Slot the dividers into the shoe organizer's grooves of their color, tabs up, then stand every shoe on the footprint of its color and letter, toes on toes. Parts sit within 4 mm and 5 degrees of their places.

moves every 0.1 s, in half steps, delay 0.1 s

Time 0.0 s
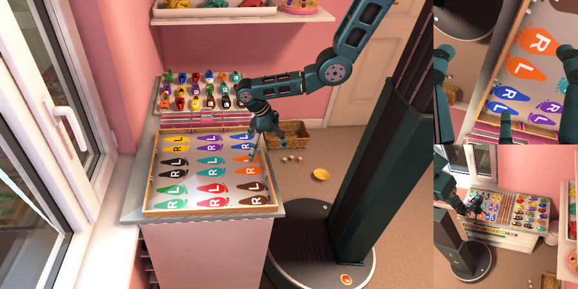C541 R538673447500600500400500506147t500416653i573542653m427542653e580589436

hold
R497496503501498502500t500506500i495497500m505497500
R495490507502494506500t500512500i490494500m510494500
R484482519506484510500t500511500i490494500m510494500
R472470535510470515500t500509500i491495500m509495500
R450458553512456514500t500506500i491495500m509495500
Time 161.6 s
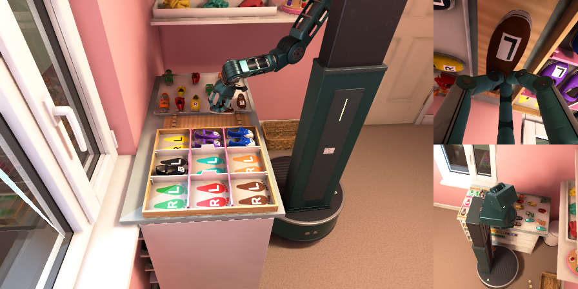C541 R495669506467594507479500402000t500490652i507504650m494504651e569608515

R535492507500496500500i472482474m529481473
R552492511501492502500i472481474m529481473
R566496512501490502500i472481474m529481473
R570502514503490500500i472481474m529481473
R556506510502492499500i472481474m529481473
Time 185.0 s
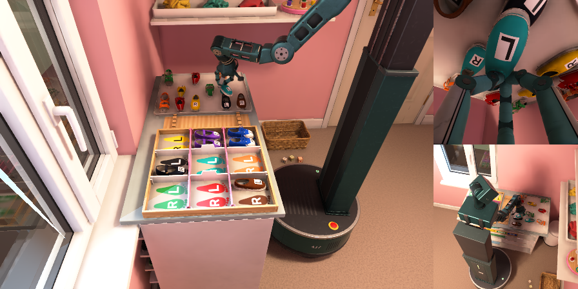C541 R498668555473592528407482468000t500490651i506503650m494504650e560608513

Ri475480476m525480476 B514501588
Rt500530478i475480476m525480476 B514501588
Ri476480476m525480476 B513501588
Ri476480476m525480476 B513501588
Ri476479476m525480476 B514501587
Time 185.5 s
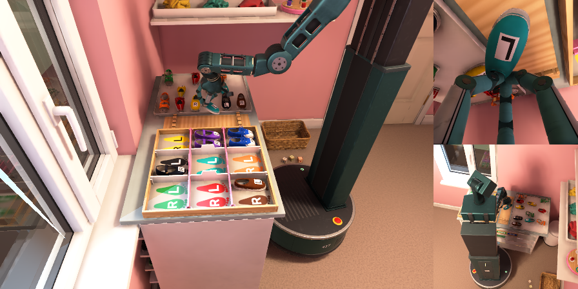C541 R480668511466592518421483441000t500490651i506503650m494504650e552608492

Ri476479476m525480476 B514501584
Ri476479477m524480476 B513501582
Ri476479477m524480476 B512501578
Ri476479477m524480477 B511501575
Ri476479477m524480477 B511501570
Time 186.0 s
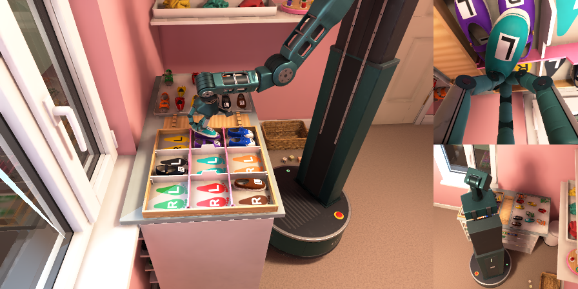C541 R476668466462592507442483420000t500490651i506503650m494504650e551608469

Ri476479477m524480477 B510501565
Ri476479477m524480477 B510501559
Ri476479477m524480477 B508501553
Ri477479477m524480477 B507501546
R500498503i477479477m524480477 B506501540
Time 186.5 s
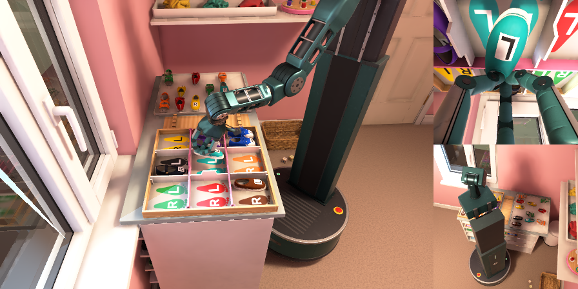C541 R482668432462592498462483409000t500490651i506503650m493504650e554608452

R500498503i477479477m523480477 B506501533
Ri477479478m523479478 B504501526
Ri477479478m523479478 B503501518
R498500501i477479478m523479478 B501501511
Ri477479478m523479478
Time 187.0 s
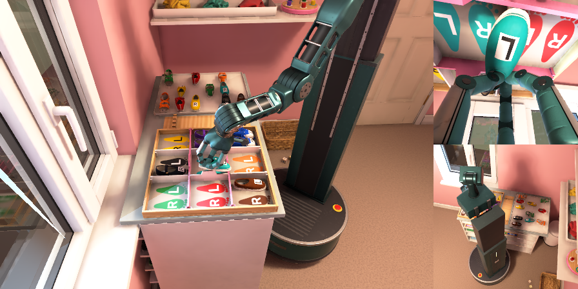C541 R488668417462592494473483405000t500490651i506503650m493504650e557608444

Ri477479478m523479478
Ri477479478m523479478
Rt500530477i477479478m523479478
R500500500i478479478m523479478
Ri478479478m523479478
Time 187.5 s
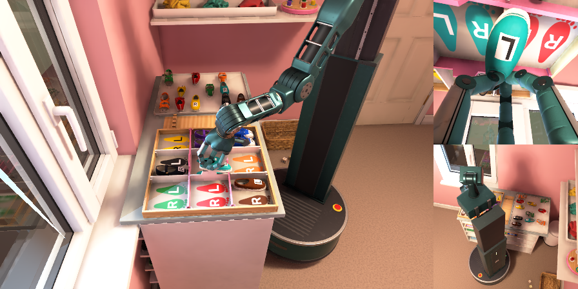C541 R488668416462592494473482405000t500490651i506504650m493504650e557608444

Ri478478478m522479478
Ri478478478m522479478
Ri478478478m522479478
Ri478478478m522479478
Ri478478478m522479478 B500500500
R497496508502500499500i478478478m522479478
R494492521504498499500i478478478m522479478
R486490546507498499500i478478478m522479478
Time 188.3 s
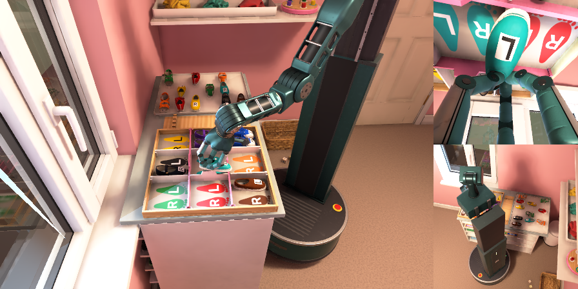C541 R488667417462593494473483405000t500491651i506504650m493504650e557608444

R479496571512496498500i478478479m522479479
R473502586515496495500i479478479m522479479
R473508586515496495500i479478479m522479479
R480512567512498498500i479478479m521479479
R489514543509498498500i479478479m521479479
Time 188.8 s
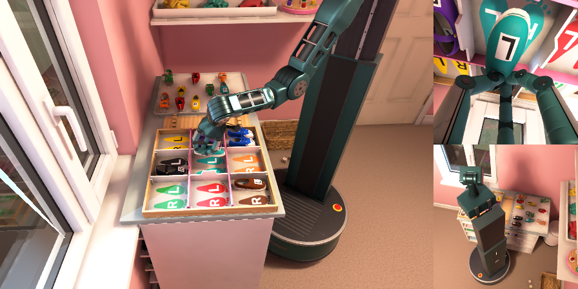C541 R482668436465594503476494403000t500491651i506504650m493504650e556609450

R496510520i479478479m521479479
Ri479478479m521479479
Ri479478479m521479479
Ri479478479m521479479
R500502500t500531477i479478479m521479479
R500516500i479478479m521479479
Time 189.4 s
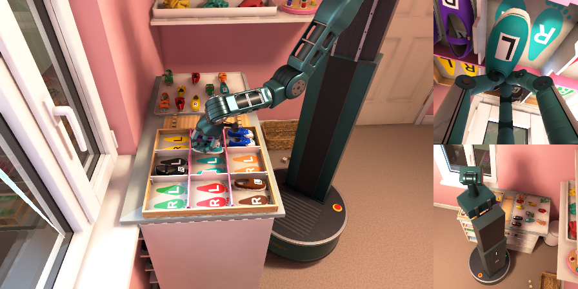C541 R481669440466594505477497403000t500491651i506504650m493504650e555609451

R500536503500498500500i479478479m521479480
R500548503i479478479m521479479
R501548502i480477480m520479480
R500538500i480477480m520479480
R499532498i480477480m520479480
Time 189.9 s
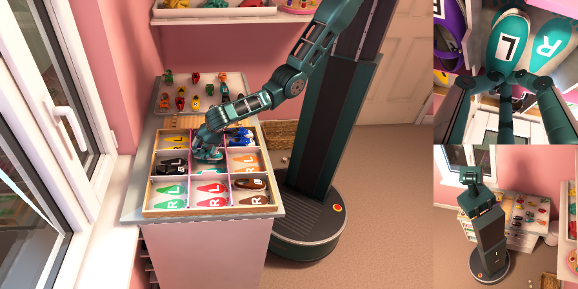C541 R481679441466594505478497403000t500491651i506504650m493504650e554608451

R499522498i480477480m520479480
R500514500i480477480m520478480
R500508500i480477479m520478480
Rt500527481i482480483m518482483
R500502500t500512493i492492494m508492494
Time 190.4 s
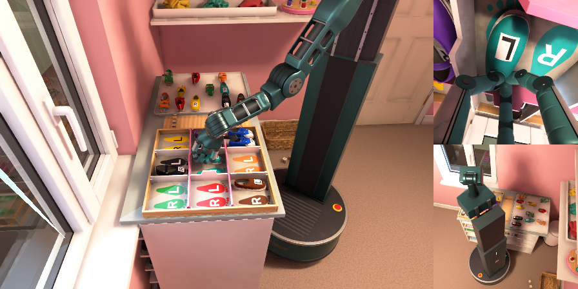C541 R481684441465594505478497403000t500491651i506504650m493504650e552607450

Rt500499500i500500501m500500501
Rt500499500i501500500m499500500
R502500499t500499499i501501499m499501499
Rt500499499i502501499m499501499
Rt500498499i503502499m498501499
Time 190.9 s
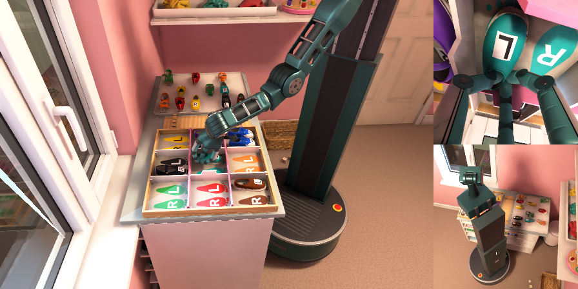C541 R481684440466594505478497403005t500487652i508505650m491505651e552607450

Ri503502500m497502500
R500500500i502501501
Ri502501501m498501501
R499500498t500499501i502501501m498501501
Rt500498501i503502501m498501501
Rm498501501
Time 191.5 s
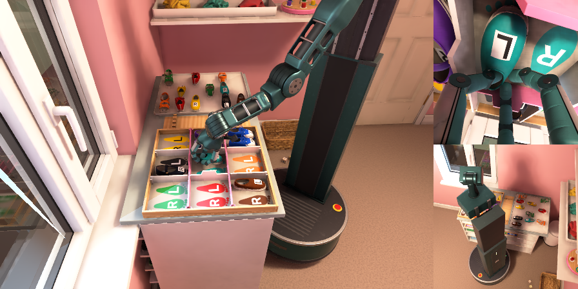C541 R481684440466594505478497403011t500485651i512507651m488507651e552607450

Ri502501501m498501501
hold
hold
R500494500
R500488500
R500478500
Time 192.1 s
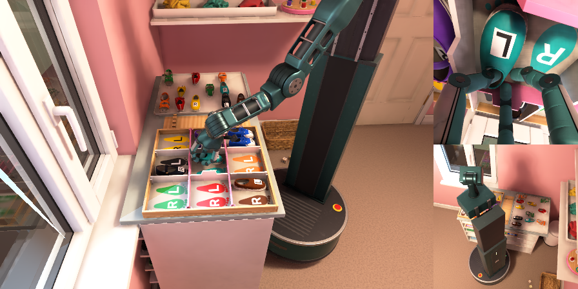C541 R481683440466594505478497403016t500483652i514508652m486508652e552607450

R500468500
R500454500
R500448500t500501501i499499501m501500501
R497460497499494498500t500504498i494497497m505497497
R495478494499486496500t500501500i499499500m501499500
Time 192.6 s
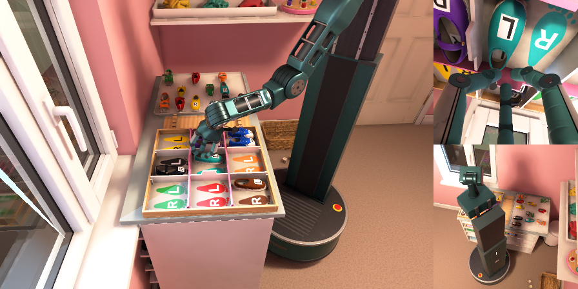C541 R481673440466594504478497402015t500484652i514508653m486508652e554609451

R488490486501472492500
R482492476502460490500
R478494468502446487500
R475496464504438486500
R474502467504442486500
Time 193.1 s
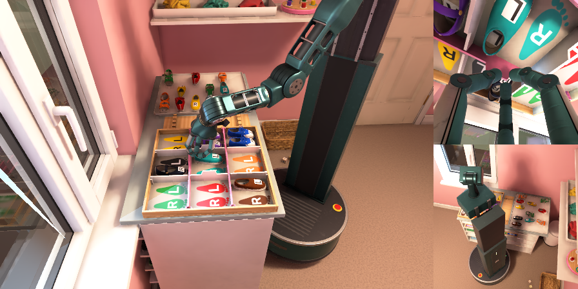C541 R476670433476597494518498402013t500485652i513507652m487507652e551607450

R478506471507452489500
R486508480505466493500
R492508488502480496500
R498506494500492497500
R499500498500498500500
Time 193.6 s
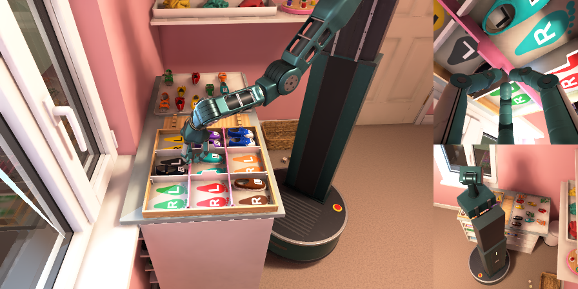C541 R473672429485598492543499410013t500485652i513507652m487507652e547603448

R500500500
hold
hold
hold
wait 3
B498500496
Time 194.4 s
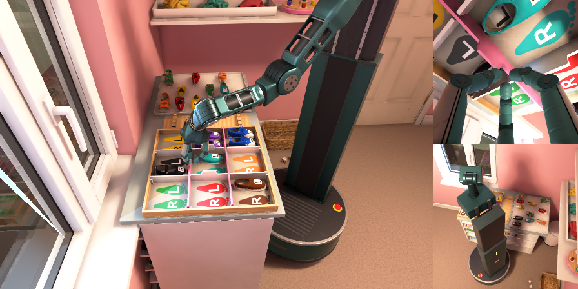C541 R473672428484598492544500410013t500485652i513507652m487507652e547603448

B494500484
B487500466
R500498506 B481501449
B476501438
R501498507 B474502433
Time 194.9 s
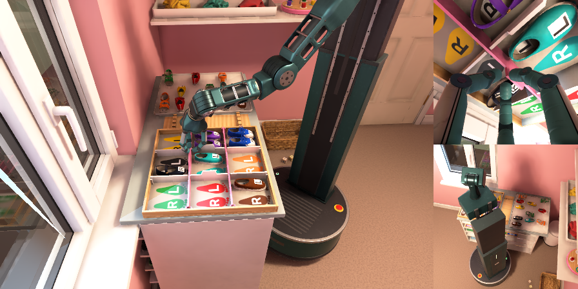C541 R471672448484598494533500406013t500485652i513507652m487507652e547603457

B474502433
B476501438
R500500497 B480501449
B486501462
B493500478
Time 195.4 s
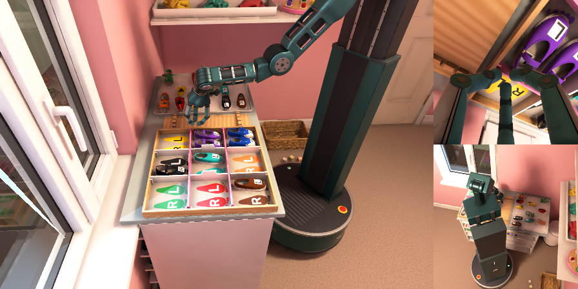C541 R474672488482598497512499401013t500485652i513507652m487507652e550603481

R499502496 B498500491
R498502494 B501500489
B503500478
B504500465
B505500455
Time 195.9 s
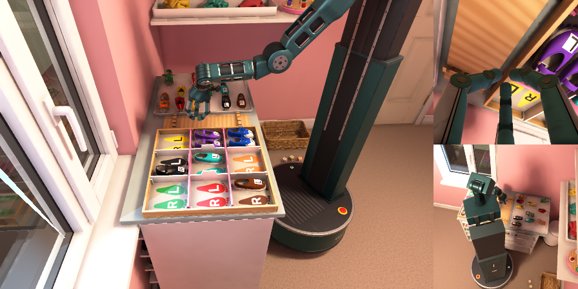C541 R473672497482598499506500400013t500485652i513507652m487507652e550603486

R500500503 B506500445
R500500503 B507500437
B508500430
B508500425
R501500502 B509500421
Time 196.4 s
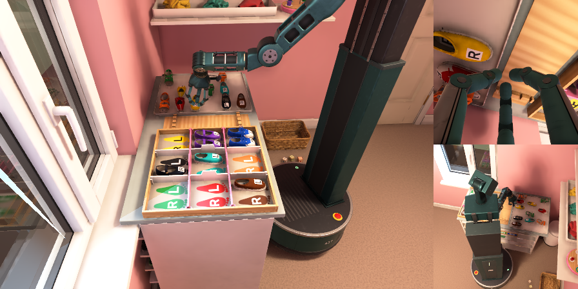C541 R473672528482598502485500401013t500485652i513507652m487507652e545603499

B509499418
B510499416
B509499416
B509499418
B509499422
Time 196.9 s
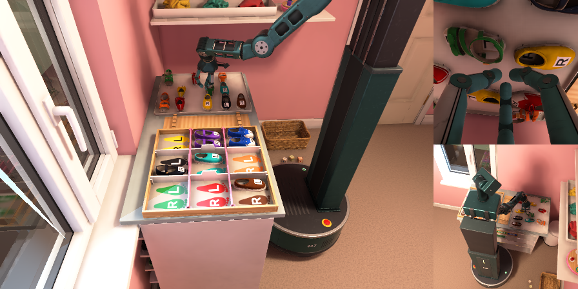C541 R482672568484598507457499410013t500485652i513507652m487507652e543603519

B509500427
B507500434
B506500441
B506500451
R499498498 B505500462
